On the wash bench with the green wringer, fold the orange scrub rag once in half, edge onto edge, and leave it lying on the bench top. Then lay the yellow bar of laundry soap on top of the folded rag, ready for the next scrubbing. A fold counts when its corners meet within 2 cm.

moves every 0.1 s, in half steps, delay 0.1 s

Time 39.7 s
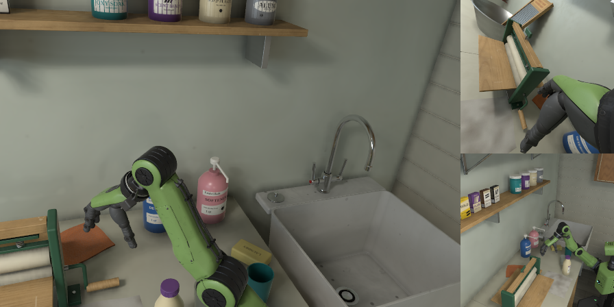C528 R446643414500600500408500539096t515488623i521606624m504606625r487607622e509653395

hold
Rm500498500
Ri498500500m500481499r500489501
Ri496500500m500456485r500458494
Ri495500500m502444462r502436467
Ri496500500m502457456r503447447
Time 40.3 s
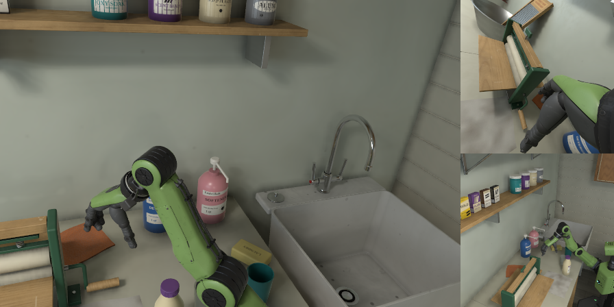C528 R446643414500600500408500539087t515488623i518605624m504575619r487580621e509653395

Rm502480467r502475456
Rr501495477
Rm500498493r500499493
Rm500500495r500500495
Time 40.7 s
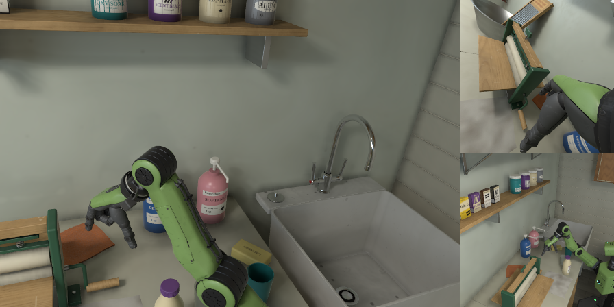C528 R446643414500600500408500539071t515488623i515605624m506543578r490539571e509653395

R500498500r500501496
R500492500e500492500
R500486500e497488500
R500478500e497480500
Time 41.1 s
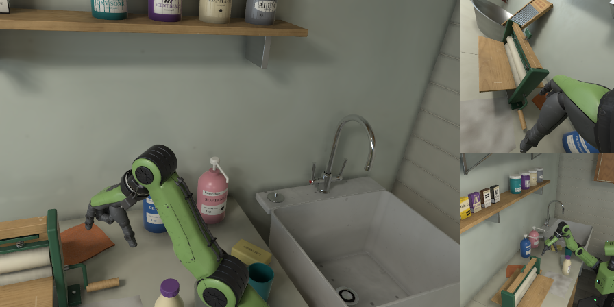C528 R446642414500600500408500539072t515488623i515605624m506544574r490540566e510652395

R500472500e499472502
R500464500e499466502
R500458500e501458498
R498452499e512444495
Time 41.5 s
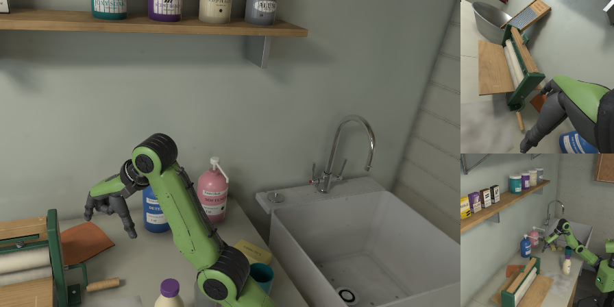C528 R446635414500600500408500539072t515488623i515605624m506544574r490540566e509646395

R500446500e528428489
R500448500e525430490
R500450500e511444496
R497454500e501454498
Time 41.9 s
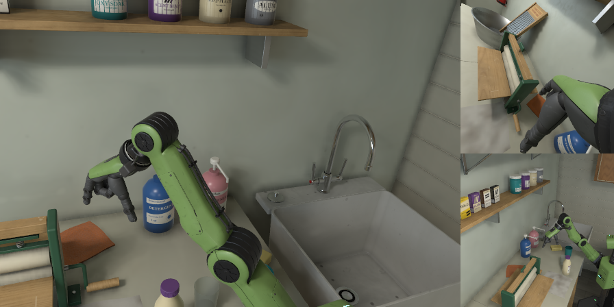C528 R446624414500600500408500539072t515488623i515605624m506544574r490540566e513632393

R497456500e496460502
R498454499e501454498
R500454500e501454498
R501454498e500456500
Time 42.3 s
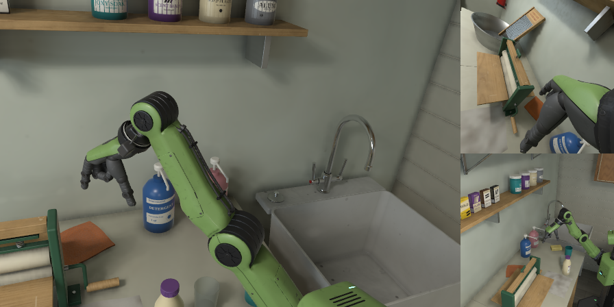C528 R446614414500600500408500539072t515488623i515605624m506544574r490540566e514622393

R500454500e501456498
R499454502e504454498
R500452500e504452498
R500452500e504452498
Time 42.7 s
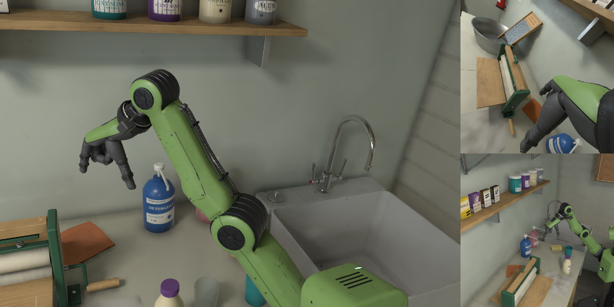C528 R446604414500600500408500539072t515488623i515605624m506544574r490540566e514612393

R498456499e493462502
R498456499e496462502
R497454500e503454500
R500452500e507450498
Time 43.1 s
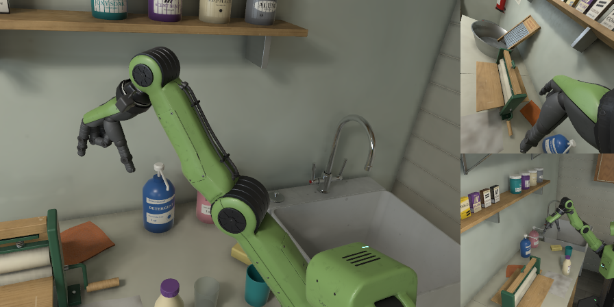C528 R446594414500600500408500539072t515488623i515605624m506544574r490540566e513603393

R501452498e503452500
R500454500e500456500
R499454502e500456500
R500456500e499458502
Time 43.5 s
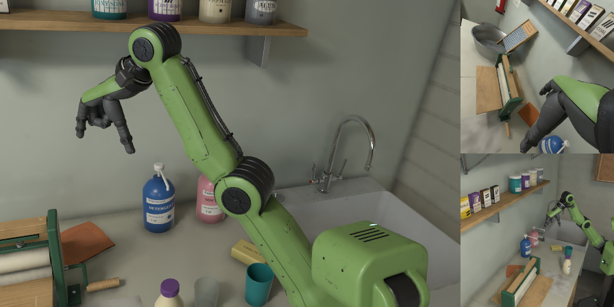C528 R446584414500600500408500539072t515488623i515605624m506544574r490540566e514592393

R500456500e499460502
R500458500e495462503
R500456500e501456498
R500454500e505452497
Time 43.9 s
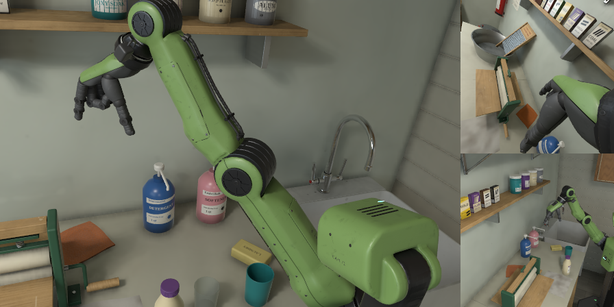C528 R446575414500600500408500539072t515488623i515605624m506544574r490540566e513583393

R500454500e500456500
R500454500e497458500
R498454499e501454498
R498454499e500456500
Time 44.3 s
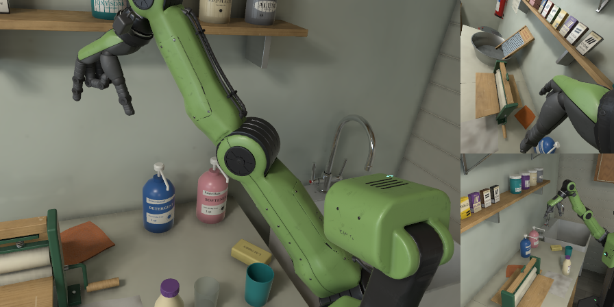C528 R446565414500600500408500539072t515488623i515605624m506544574r490540566e513573393

R500456500e495462503
R500460500e484474507
R500466500e471488512
R497474500e479490509
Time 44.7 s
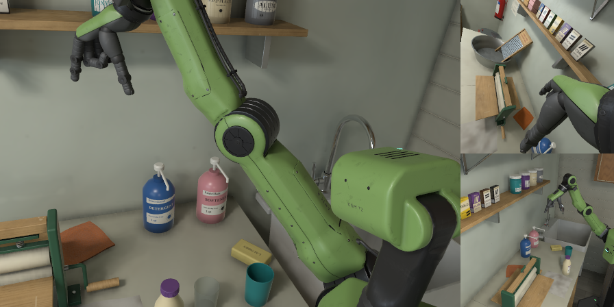C528 R446555414500600500408500539072t515488623i515605624m506544574r490540566e512565394

R498482499e493486502
R501488498e501488498
Re503494500
hold
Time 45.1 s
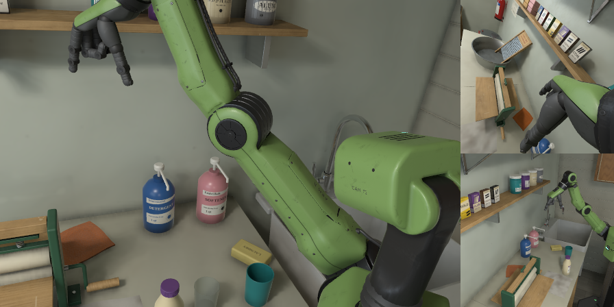C528 R446552414500600500408500539072t515488623i515605624m506544574r490540566e509563395

hold
R500498500
hold
R502500501t500504501i500491501
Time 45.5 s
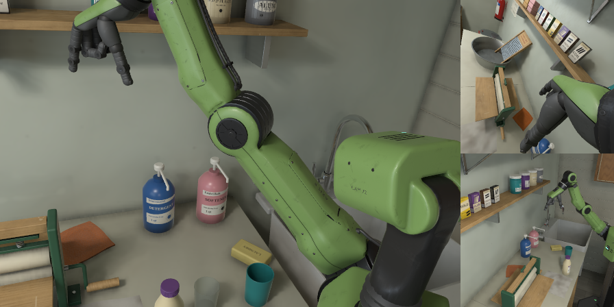C528 R446552414500600500408500539072t515488623i515605624m506544574r490540566e509562395

R495514506498502496500t500512501i500483501
R487534515495502493500t500511501i500484501
R477556527493504489500t500513500i500487500
R469578536490504487500t500512500
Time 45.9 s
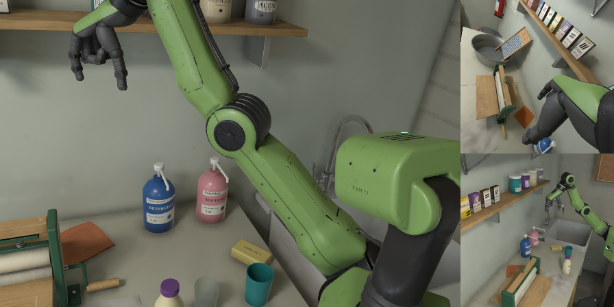C528 R444557416503600498408504540053t515499624i515589625m506544574r490540566e508564396

R469590539490506487500t500513500i500494500
R468592541490506487500t500506500i500495500
R468592541492506488500t500504500i500495500
R472592539492506491500t500504500
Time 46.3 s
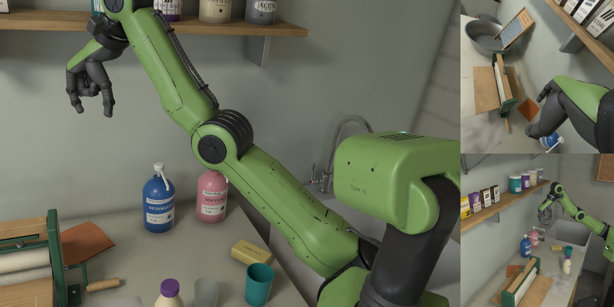C528 R438576425513599490411516543037t515511624i515581625m506544574r490540566e503574402

R472592539494508492500
R471594541494508492500t500499500
R472594539495508493500t500505500i500493500m500500499r500500499
R474592536495506496500t500501500i499500500m501500500r500500499
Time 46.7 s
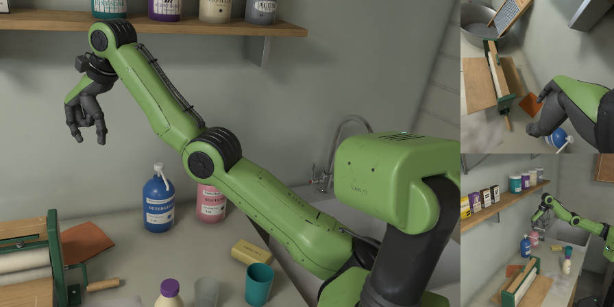C528 R432596433519597484415524547033t515513624i516579625m506544574r490540566e498585407

R476594535498506499500t500506500i500495500
R476594535498508499500t500499500i500504500m500500501r500500501
R477596536498508499500r500500501
R477594536500508500500
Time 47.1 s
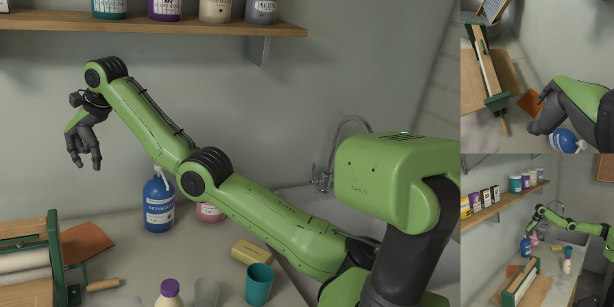C528 R426617441520596481418527551028t515516624i515576625m506543574r490540566e495598411

R479596534502508504500t500499500
R480596533503508505500
R481598531503508505500
R481596531503508505500
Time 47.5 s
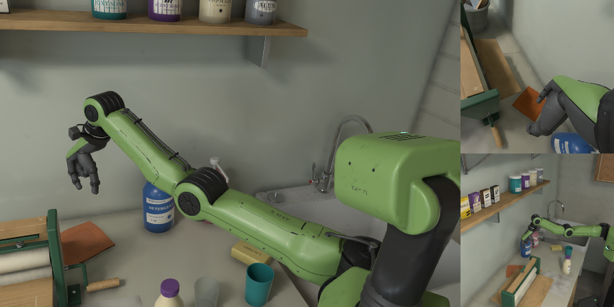C528 R422638448517597481421524556031t515515624i515579625m506543574r490540566e494611414

R482596530505508507500
R484598528505508510500
R485600527508508512500
R485598527510506513500
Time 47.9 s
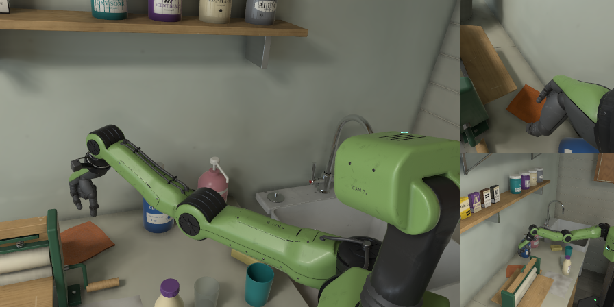C528 R418659455510598484423518561031t515515624i515579625m506543574r490540566e495625416

R488598524510506516500
R490594521510506516500
R493578515508504515500
R495556512508502512500
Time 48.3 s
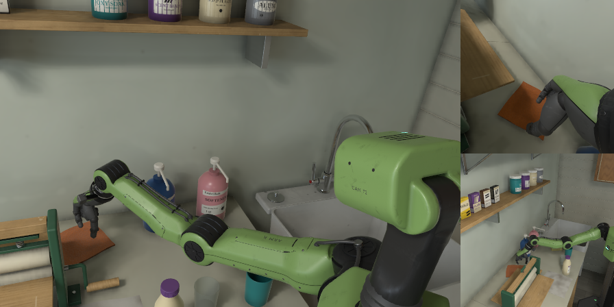C528 R415680460499600490424505565031t515515624i515579625m506543574r490540566e498643416

R498530506503502508500
R499510502
hold
hold
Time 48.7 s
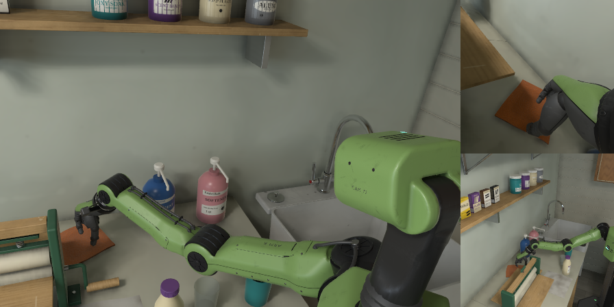C528 R414686461494600493425500566031t515515624i515579625m506543574r490540566e501650416

R506514500500502500500
R510530498
R510542498500502500500
R507540498
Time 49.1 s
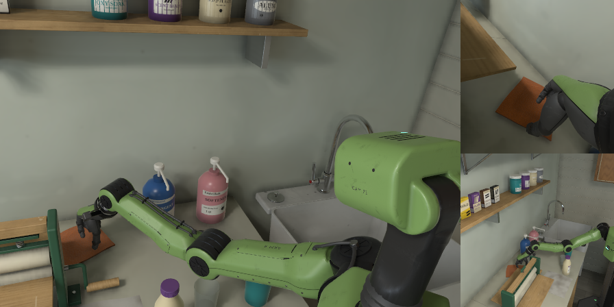C528 R416690461493600493426500567031t515515624i515579625m506543574r490540566e502652415

R504526498
hold
hold
R500502500
R500506500
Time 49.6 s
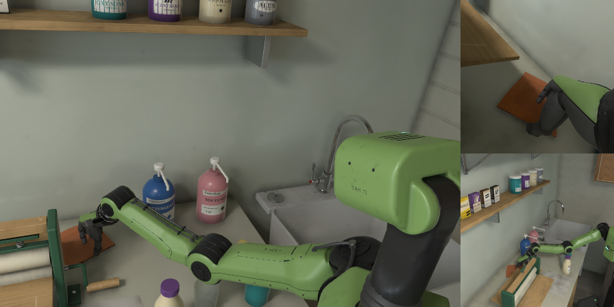C528 R416695461493600493426500567031t515515624i515579625m506543574r490540566e503655415

R500508500
R500510500
R500512500
R500512500
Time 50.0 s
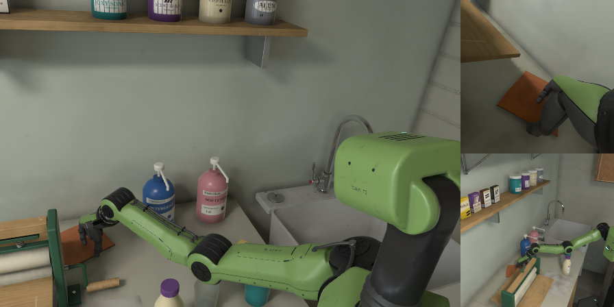C528 R416696461493600493426500567031t515515624i515579625m506543574r490540566e503655415

R500512500
R501512498
R501516498
R499500502
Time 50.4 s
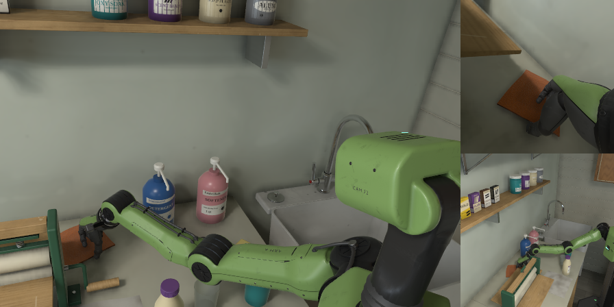C528 R416698461493600493426499567031t515515624i515579625m506543574r490540566e503656415

R500500500
Ri499500501
hold
hold
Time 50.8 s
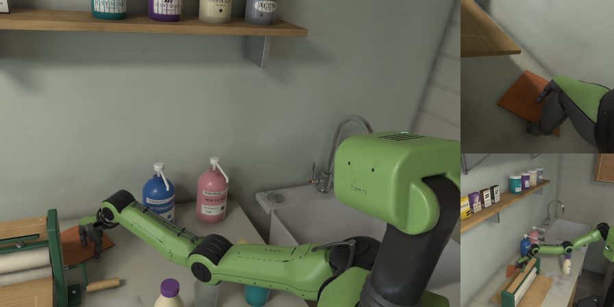C528 R416697461493600493426499567031t515515624i515578625m506543574r490540566e503656415

hold
Rt500504500i500494500
Rt500505500i500493499
R501504498t500505500i500492499
Rt500504500i500492499
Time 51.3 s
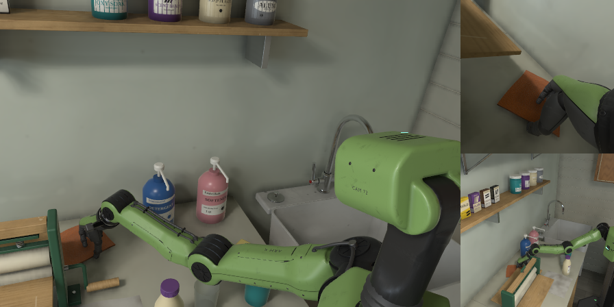C528 R416697461493600493426499567028t515517624i515576626m506543574r490540566e503656415

Rt500504500i500495500
Rt500504500i501495500
R500506500t500504500i501495500
R500508500t500504500i500494500
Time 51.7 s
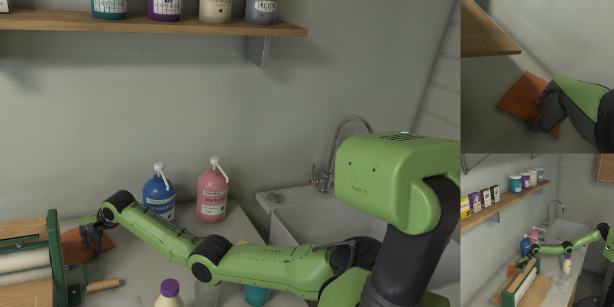C528 R416697461493600493426499567020t515522624i515571625m506543574r490540566e503656415

Rt500505500
R500510497t500505500i500494500
Rt500505500i501493500
Rt500505500i501493500
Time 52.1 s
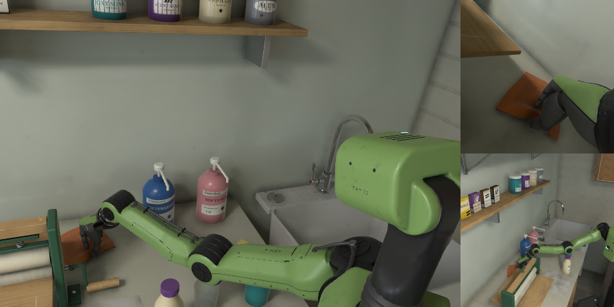C528 R416697461493600493426499567014t515527625i515568626m506543574r490540566e503656415

R503512497t500504500i501492500
Rt500504500i501492499
Rt499505500i500495499
Rt499505500i500498499
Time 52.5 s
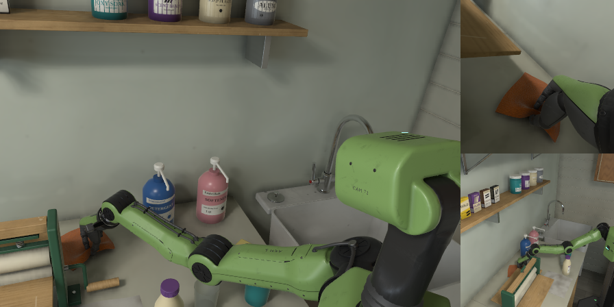C528 R416697461492599494426499567006t516532625i516562627m506543574r490540566e503656415

Rt500505500
R501512498t500505500
Rt500505500
Rt500506500
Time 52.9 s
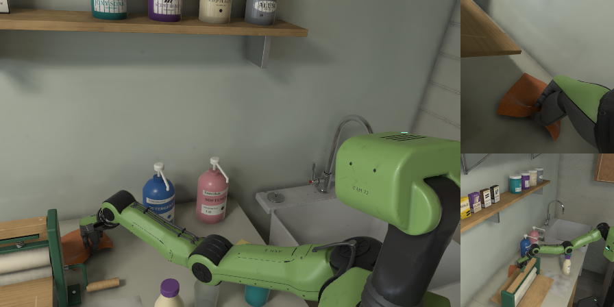C528 R416698461492599493426499567000t515537625i516560626m506544575r490540566e503656415

Rt500507499
Rt500507499
Rt500507499
Rt500504499i500498499
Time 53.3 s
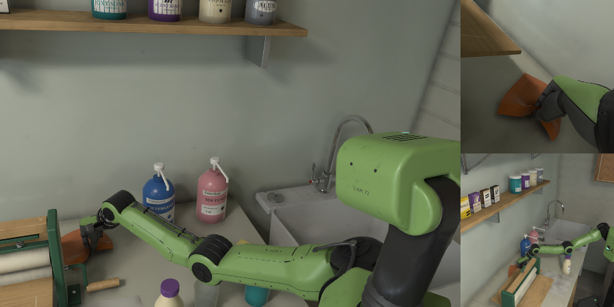C528 R416697461493599493426499567000t515541625i516561626m506544575r490540566e503656415

Rt500509496i501490497m500500499r500500499
Rt501516493i503483494m500500497r500500497
Rt502521490i504478492
R501512498m500500497r500500497
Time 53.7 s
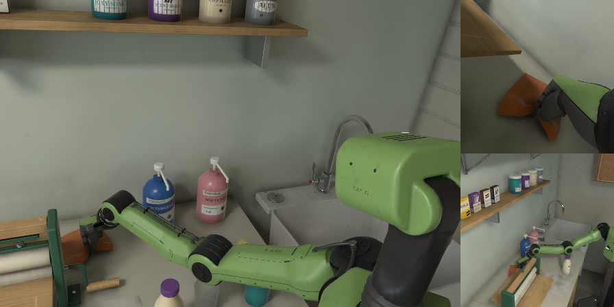C528 R416698461492599493426499567000t515542625i516560625m506544574r490540565e503656415

Rm500500497r500500497
Rm500500497
Rm500500497r500500497
Rm500500497r500501497
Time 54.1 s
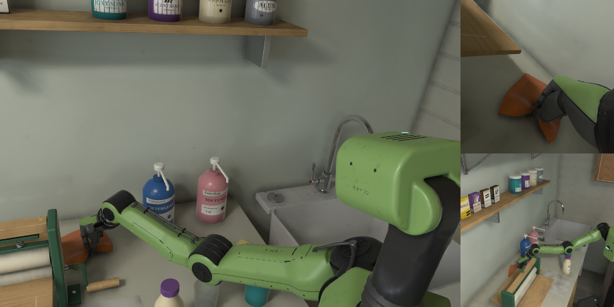C528 R416698461493599493426499567000t516542625i517558625m506544569r490540561e503656415

Rm500500497
R499502502500500500500t501520492i502483494m500500497r500501497
R503498497t501517494i502486495m500500497
R508494491t500515495i501488496m500500497r500501498
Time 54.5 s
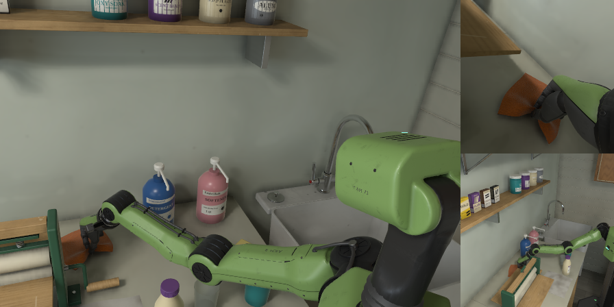C528 R416697461492599494426499567000t516542625i516558625m506544566r490541558e503656415

R520486480497500495500t500514495i501489496
R530478471493500489500t500513495i501490496m500501498r500501499
R536478465492498482500t501512496i502491497r500501499
R537484463488498477500
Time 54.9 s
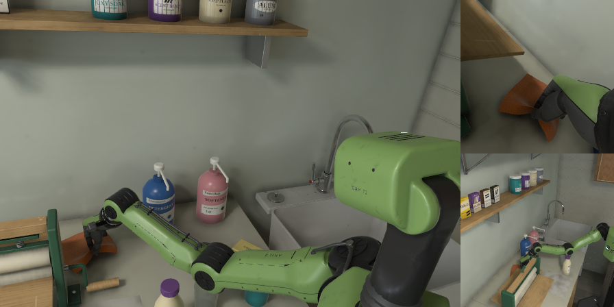C528 R421694456498600490426505567000t515542625i516558625m506545563r490542556e505661413

R536488465488498477500i501491497
R533490468488498480500t500511496i501492497
R522494477493498486500
R508498491497500495500i501492498
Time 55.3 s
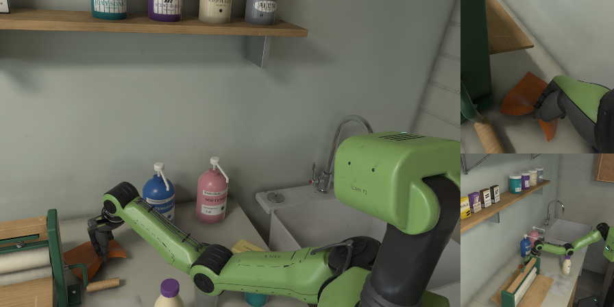C528 R429692449513598482427522565000t515542625i516558625m506545563r490543556e505661412

hold
hold
hold
hold
R494490508500506506500
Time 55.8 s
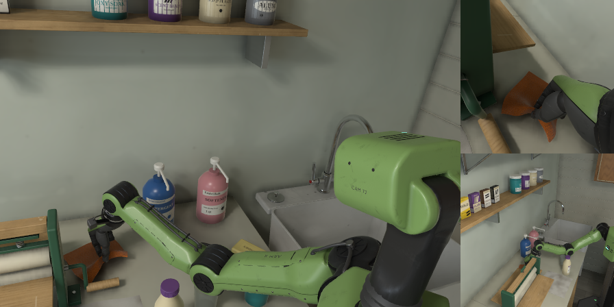C528 R430692448514597481427523565000t515542625i516558625m506545562r490543556e505661412

R484484518502512513500
R477482530504512520500
R473488535507512522500
R470500535505510515500t501510496
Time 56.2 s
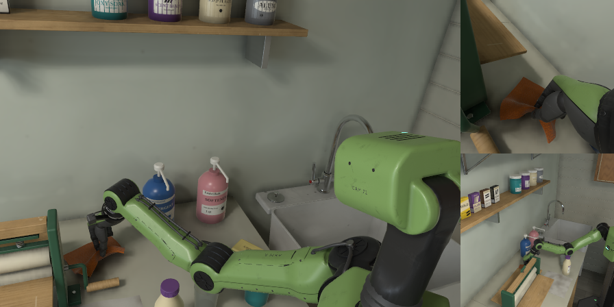C528 R427689452505598483430516570000t515542625i516559625m506545562r490543556e505660413

R473514532500506506500
R477518527497504497500
R482520521495502496500
R486518517497500497500
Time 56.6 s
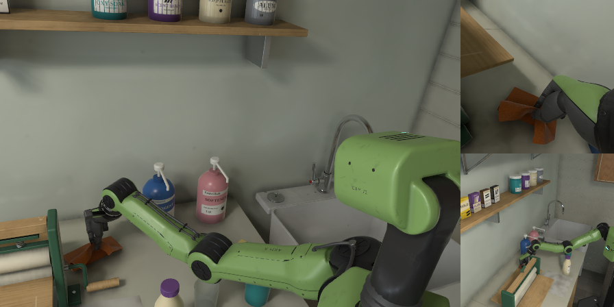C528 R421691459499599483433512573000t515541625i516558625m506545562r490543556e503653416

R490516515497500497500
R492514512
R494512508
R497508503
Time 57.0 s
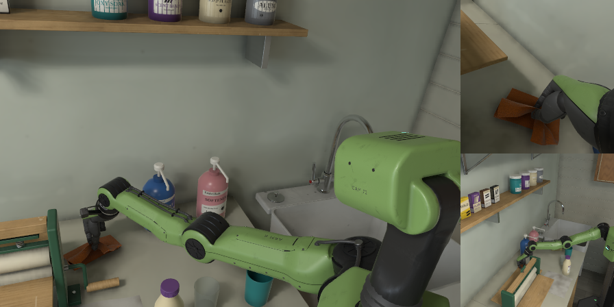C528 R418695462501598481434515573000t515541625i516558625m506545562r490543556e499641418

R499502502500500500500
hold
R500500500
hold
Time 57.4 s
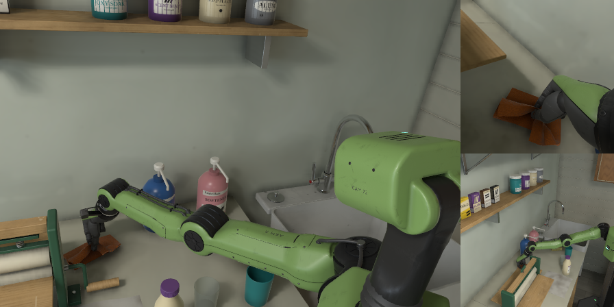C528 R418696462500598481434515573000t515541625i516558625m506545562r490543556e498638418

hold
R499500502t501510497
Rt501504498i501497498m500500502r500499502
R497498503502500501500t500492500i500505500m500499507r500499505
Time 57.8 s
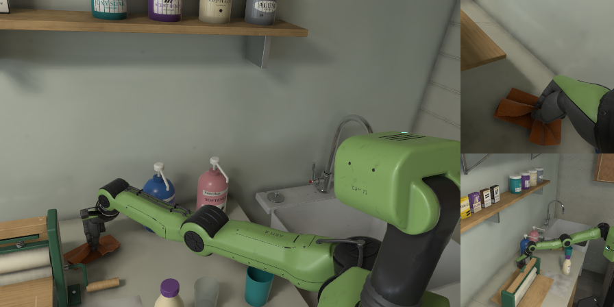C528 R418696462500598481434515573000t515541625i516558625m506545562r490543556e498637418

R495500503502500504500t500484500i499510500m500497508r500498509
R493500505502500504500t500483500i499510500m500499509r500498508
R496500505502500504500i499507500r500499505
R496498505502500504500t500495500r500499502
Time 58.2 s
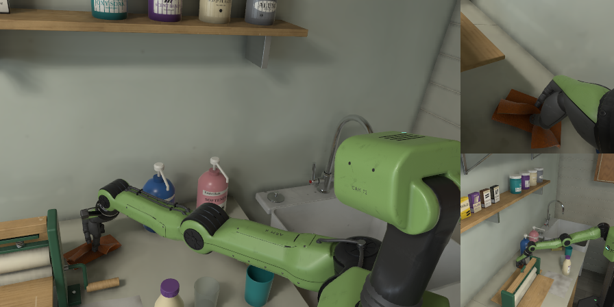C528 R417696463498598482433513573011t515529625i515566625m506543571r490541564e498636418

R496500505502500504500t500499500m500500502r500500501
R496498505502500504500
R496496505503500503500
R493482502503500503500
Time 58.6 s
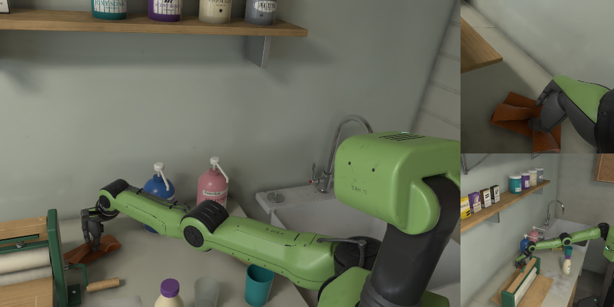C528 R416696464496598483433510574017t515524624i515570625m507543574r490540566e498635419

R495470503
R505456507500498494500
R519448511498498490500
R532452512498498487500
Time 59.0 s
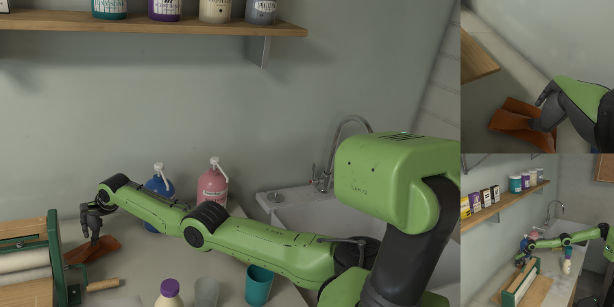C528 R415690465496599484432509573017t515524624i515570625m507543574r490540566e498634419

R539460510500498487500
R537468506501500490500
R534478500501500493500
R533484499502500494500
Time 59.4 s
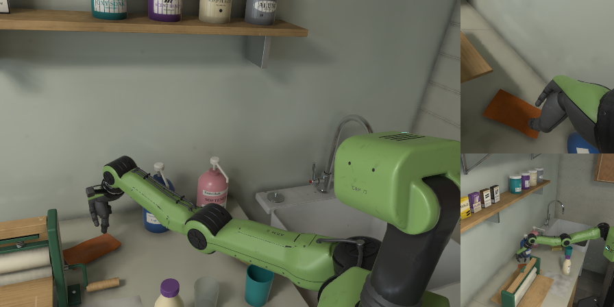C528 R423681467504599484433515573017t515524624i515570625m507543574r490540566e500639421

R532488496503500497500
R525492495504500498500
R520496496
R511498496
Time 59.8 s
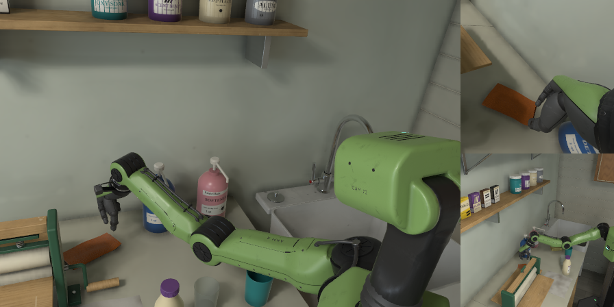C528 R429678467507599486433515573017t515524624i515570625m507543574r490540566e504648421

hold
hold
hold
hold
Rt500496501i500505502m499500504r500500501
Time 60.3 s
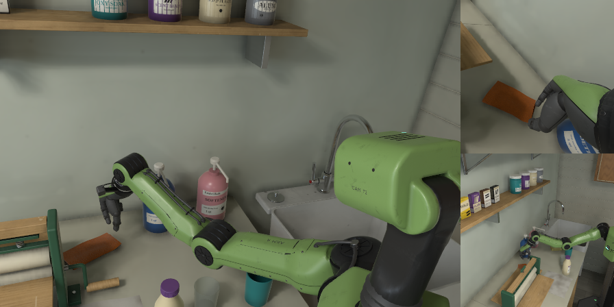C528 R431677466507599486433515573017t515524624i515570625m507543574r490540566e504650421

Rt500485502i500516502m499505521r500498513
Rt500473501i502524501m497527543r498512541
Rt500470498i503529497m497552545r498543554
Rt500477496i506520497m498553529r497561542
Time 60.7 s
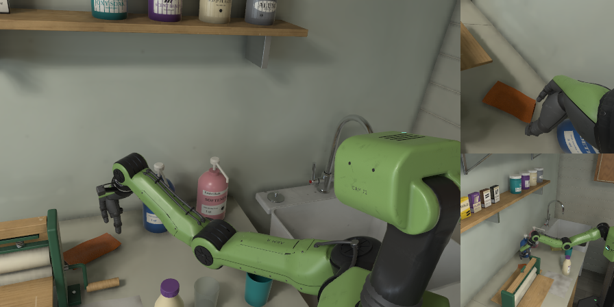C528 R431677466507599486433515573052t515505627i516589627m504554607r489541593e504650421

Ri505512498m501534511r499551517
Rm501519500r500531500
Rt500498500i501502500r500514498
hold
